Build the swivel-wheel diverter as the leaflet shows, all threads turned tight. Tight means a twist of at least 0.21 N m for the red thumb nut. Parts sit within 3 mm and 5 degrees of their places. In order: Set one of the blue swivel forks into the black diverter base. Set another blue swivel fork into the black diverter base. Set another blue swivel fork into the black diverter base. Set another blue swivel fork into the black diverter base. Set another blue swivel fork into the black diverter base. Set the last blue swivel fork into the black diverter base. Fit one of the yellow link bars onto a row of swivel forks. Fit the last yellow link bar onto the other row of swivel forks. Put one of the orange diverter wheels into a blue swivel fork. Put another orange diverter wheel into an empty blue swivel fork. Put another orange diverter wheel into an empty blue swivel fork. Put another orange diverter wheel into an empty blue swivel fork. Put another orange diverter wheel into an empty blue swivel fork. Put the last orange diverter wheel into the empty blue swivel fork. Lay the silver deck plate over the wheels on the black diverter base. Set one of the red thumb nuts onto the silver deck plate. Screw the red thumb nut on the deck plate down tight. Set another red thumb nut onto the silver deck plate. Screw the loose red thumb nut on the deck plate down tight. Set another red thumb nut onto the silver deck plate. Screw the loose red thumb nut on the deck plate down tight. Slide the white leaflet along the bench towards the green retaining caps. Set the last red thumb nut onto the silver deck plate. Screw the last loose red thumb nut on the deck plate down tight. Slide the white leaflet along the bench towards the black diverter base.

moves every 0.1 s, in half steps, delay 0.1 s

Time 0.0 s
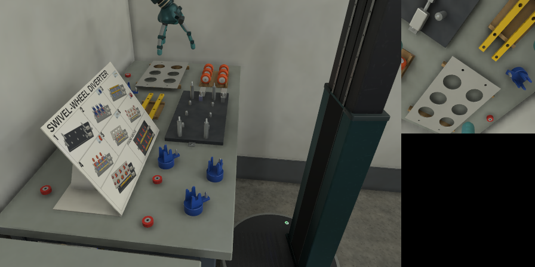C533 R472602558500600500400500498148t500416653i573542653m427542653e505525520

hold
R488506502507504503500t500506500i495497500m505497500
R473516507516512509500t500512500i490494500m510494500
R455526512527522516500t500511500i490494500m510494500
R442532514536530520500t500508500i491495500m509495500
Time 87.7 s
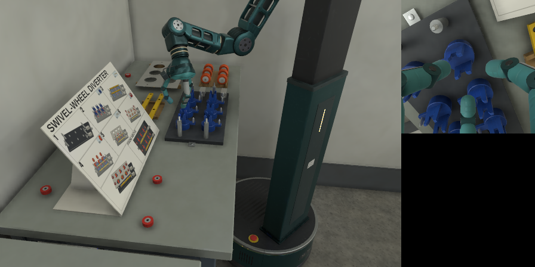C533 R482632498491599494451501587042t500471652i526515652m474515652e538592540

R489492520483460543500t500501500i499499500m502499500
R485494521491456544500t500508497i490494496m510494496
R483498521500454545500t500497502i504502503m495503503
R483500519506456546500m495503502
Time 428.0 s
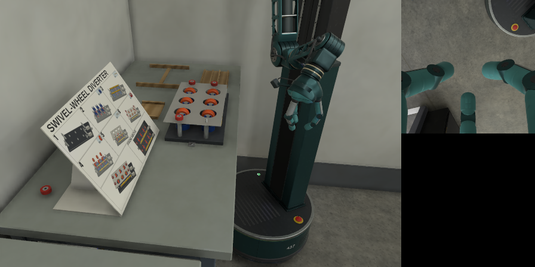C533 R582632458500600500579500561037t500473652i523513652m476514653e579599527

B500500587
B500500587
B500500588
R500498500 B500500587
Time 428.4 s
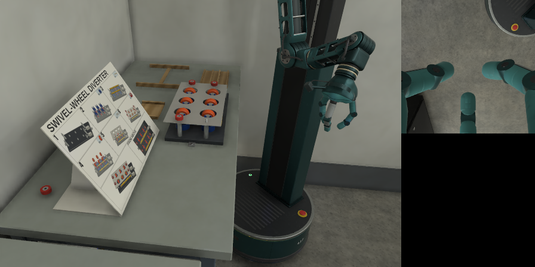C533 R608632459500600500561500579037t500473652i523513652m476514653e587599525

B500500587
B500500585
B500500583
B500500580
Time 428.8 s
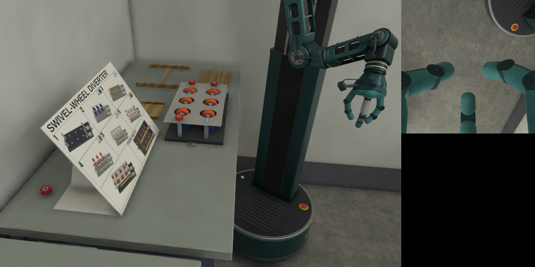C533 R633632466500600500540500592037t500473652i523513652m476514653e596599525

B500500577
B500500572
B500500568
B500500563
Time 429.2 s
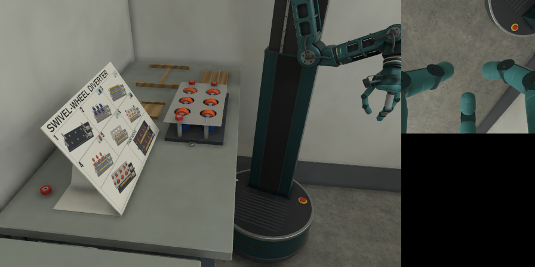C533 R652632477500600500519500598037t500473652i523513652m476514653e603599527

B500500558
B500500552
B500500547
R498500498 B500500539
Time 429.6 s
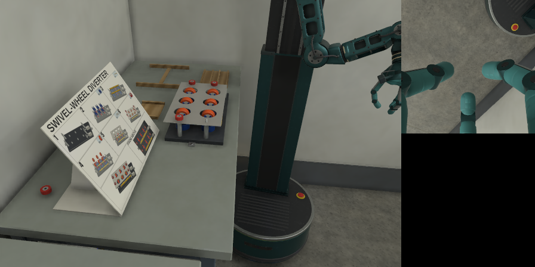C533 R665632489500600500502500600037t500473652i523513652m476514653e609599530

B500500533
B500500526
B500500520
B500500512
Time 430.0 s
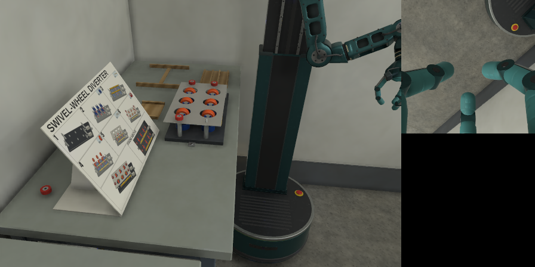C533 R671632496500600500493500600037t500473652i523513652m476514653e611599532

hold
B506500500
B516500499
B528500499
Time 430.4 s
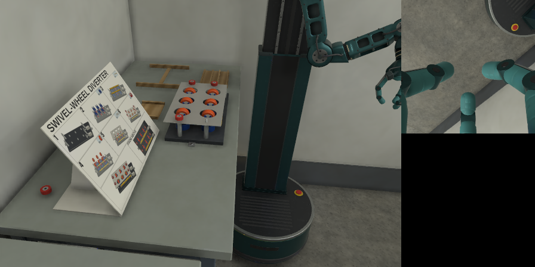C533 R672631496500600500491500600037t500473652i523513652m476514653e612599531

R498502490 B539500499
B549500499
B557500499
B563500499
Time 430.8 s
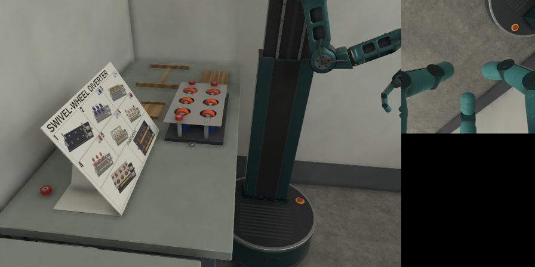C533 R669632478500600500491500600037t500473652i523513652m476514653e610599516

B567500499
B568500499
B567500499
B564500498
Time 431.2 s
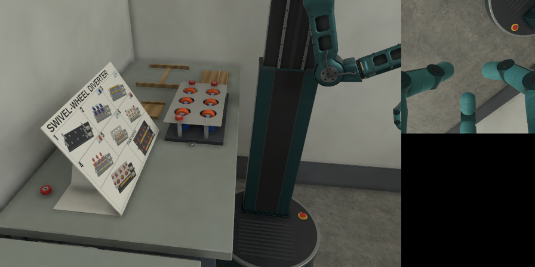C533 R665632450500600500492500600037t500473652i523513652m476514653e606599489

B559500499
B552500499
B544500499
B534500499
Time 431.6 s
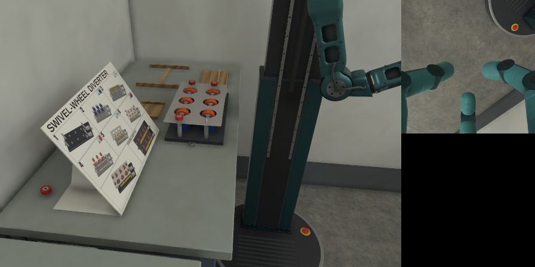C533 R661632425500600501492499600037t500473652i523513652m476514653e602599464

B522500500
B510500500
B502500496
B499500487
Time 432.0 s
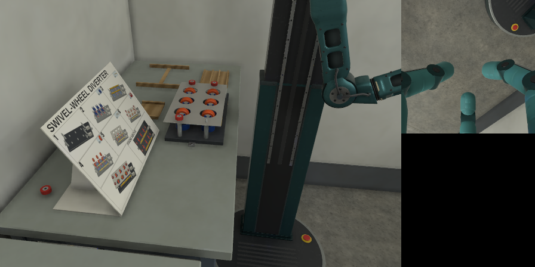C533 R660632417500600501492499600037t500473652i523513652m476514653e601599453

B499500474
R498500498 B500500463
B501500452
R497502494500502500500 B501500443
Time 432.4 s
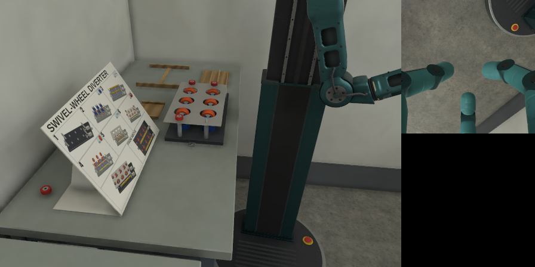C533 R655632412500600500500500600037t500473652i523513652m476514653e599599452

B500500435
B500500429
B500500424
B500500421
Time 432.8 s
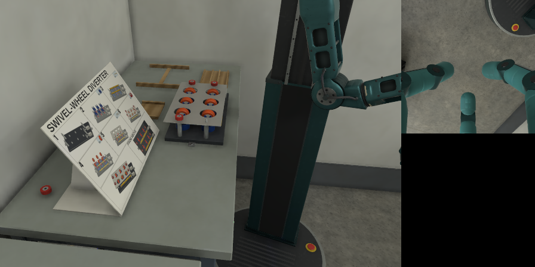C533 R640632398500600500521500598037t500473652i523513652m476514653e593599449

B500500420
B500500419
B500500421
B500500424
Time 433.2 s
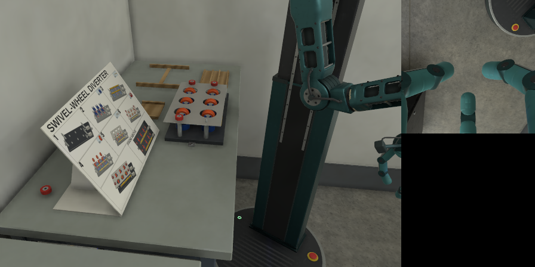C533 R619632386500600500543500590037t500473652i523513652m476514653e586599447

B500500431
B500500438
B500500446
B500500455
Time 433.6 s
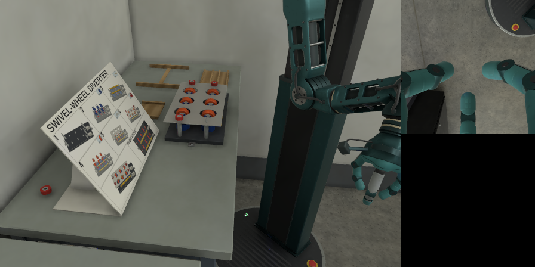C533 R599632381500600500560500580037t500473652i523513652m476514653e579599447

B500500466
B500500477
B500500489
R502500502500498500500
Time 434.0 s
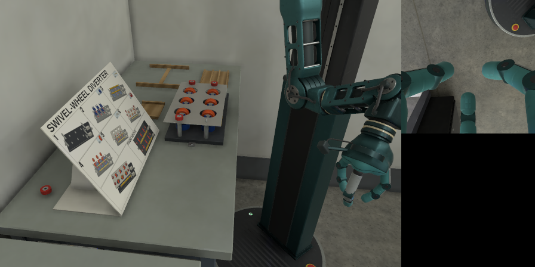C533 R590632379500600500567500574037t500473652i523513652m476514653e575599447

hold
R502500500
hold
hold
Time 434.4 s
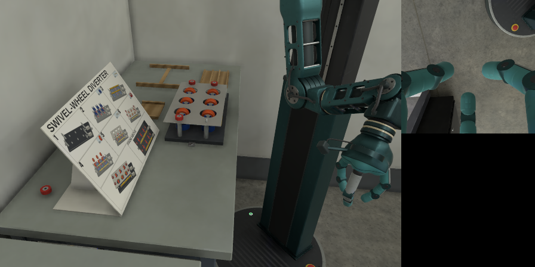C533 R590632379500600500566500575037t500473652i523513652m476514653e575599447

R481496485500508500500m501499500
R460492466500516500500i499500500m502499499
R435490450500524500500t500505499i494497498m507496497
R419486443500528502500t500501500i499499500m502499500
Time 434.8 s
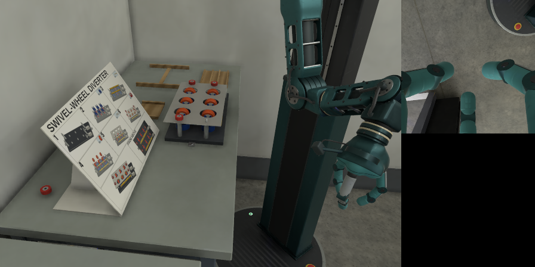C533 R585631375500600500572500570036t500473652i523513652m478513652e575599444

R409484443500532502500t500502500i498499500m502499500
R404482447500532502500t500507497i491495496m509495496
R401480456500530502500t500501500i499500500m501499500
R398478463500530502500t500505498i493496497m507496497
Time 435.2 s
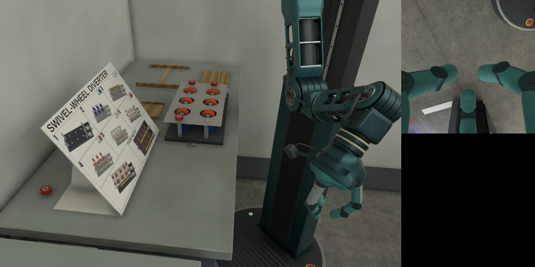C533 R565628363500600501586500552021t500479650i516509650m485509650e571595434

R395478469500530502500t500497502i504502503m495503503
R394478474500528502500
R393478480500528502500
R392476486500528500500
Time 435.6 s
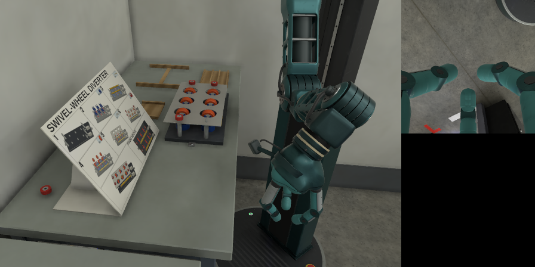C533 R543623357499600502595500532027t500477652i519511652m481511652e564590424

R391476494500528500500
R392476500500526502500
R394474508500526502500
R393474512500526502500
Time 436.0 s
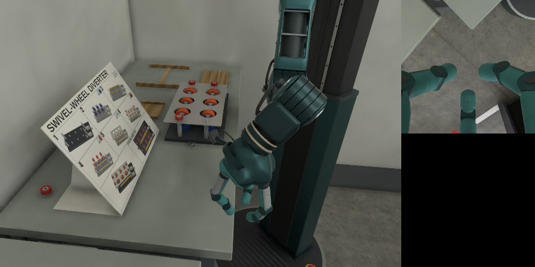C533 R520618356500600503599500513029t500477652i519511653m480511653e553585417

R394474518500526502500
R395474524500526502500
R398472530502526502500
R398472534502526502500
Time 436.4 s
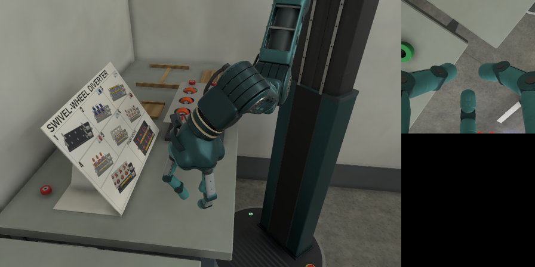C533 R498612360500600503600500493029t500477652i519511653m480511653e542579414

R401472539500524500500
R402472545500524500500
R405472551500524500500
R408472554502524502500
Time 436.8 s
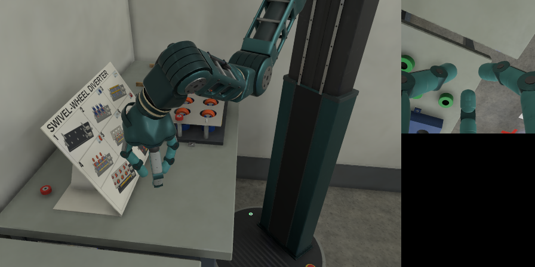C533 R477607369501600504597500475029t500477652i519511653m480511653e529573414

R411472560502524502500
R413470564500524500500
R416472569500524500500
R419472573500524500500
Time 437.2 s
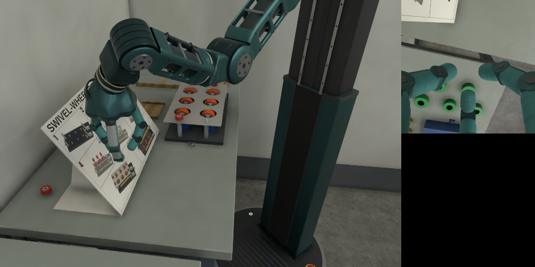C533 R458601382502600504591500458029t500477652i519511653m480511653e517566417

R424474576500524500500
R428474579500524500500
R433474584500524500500
R436472586500524498500
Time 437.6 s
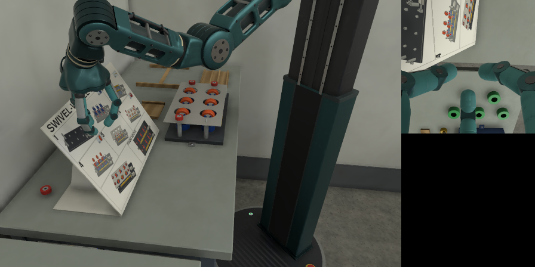C533 R442595398503600504582499443029t500477652i519511653m480511653e506560423

R440474589500524498500
R445476593500524498500
R449478596500524498500
R452478600500526498500
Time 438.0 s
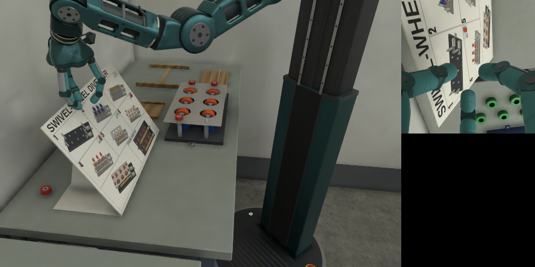C533 R430590418506600502571498429029t500477652i519511653m480511653e496553432

R459482602498526498500
R465484603495526497500
R470488607495528495500
R476494608493530495500
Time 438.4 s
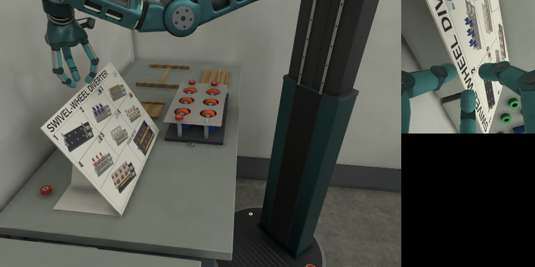C533 R422586439508600498556494417029t500477652i519511653m480511653e488547443

R484506598489530496500
R492516585487528494500
R498518561489522494500
R502514536493514495500
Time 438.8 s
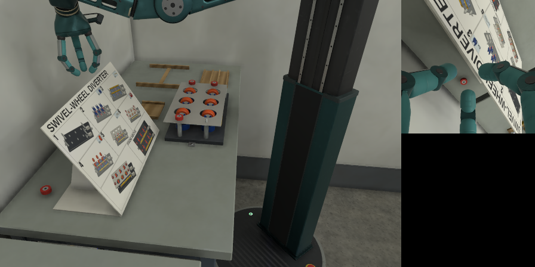C533 R419588459511599488537485408029t500477652i519511653m480511653e483543457

R502508514498506498500
hold
R500500500
R500500500
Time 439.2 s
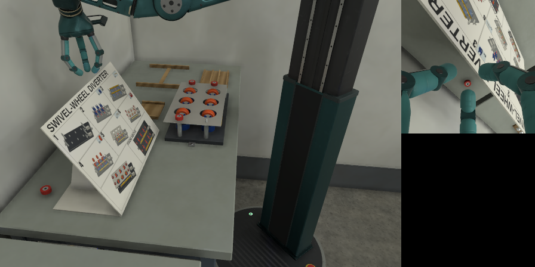C533 R419589462512598486533482407029t500477652i519511653m480511653e482542460

R500502500
R504518499
R508534499
R511540496
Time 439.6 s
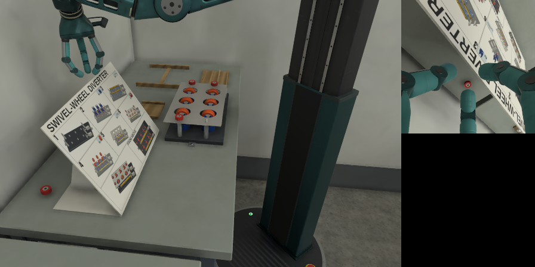C533 R419592462512598486533483407029t500477652i519511653m480511653e483543460

R513534496
R520526497
R522518496
R516510497
